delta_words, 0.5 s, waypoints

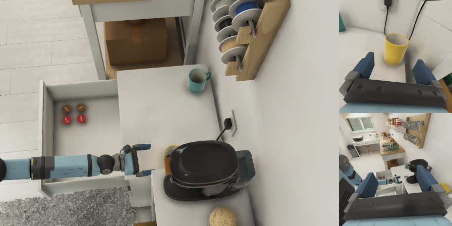R -121 797 -55, 10 7 99, 99 -12 -10, 94. L -19 1433 460, 97 14 18, 18 0 -98, 94. Camera 1515, 4 91 42, 100 -4 0

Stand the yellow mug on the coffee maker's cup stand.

R right 0 L right 82 down 31 away 14 tipaway 0 close 1
